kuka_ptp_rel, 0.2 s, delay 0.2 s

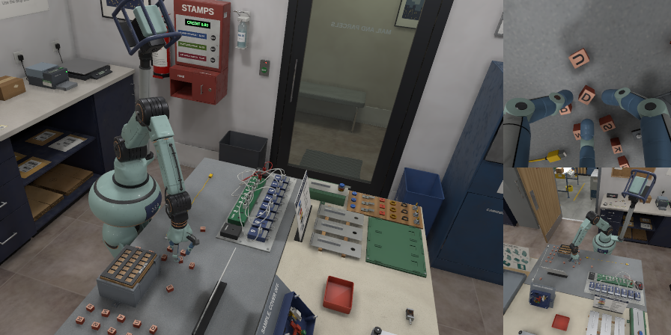R joints 38 33 108 5 35 100, 374 -297 928, 0 0 -100, -79 -62 0, 40, tips 0 -28 146, 25 14 147, -24 14 147. Torso joints 315. Base. Camera 879 -1278 2023, -21 82 -53, 95 29 8

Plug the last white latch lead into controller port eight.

PTP_REL {A1 -0.02, A2 1.08, A3 -0.06, A4 0.16, A5 -1.00, A6 -0.17}
GRIP(28.0)
SET_thumb({thumb_x 0.0, thumb_y 8.0, thumb_z 0.2})
SET_index({index_x -7.5, index_y -4.3, index_z -0.1})
SET_middle({middle_x 7.4, middle_y -4.0, middle_z 0.1})
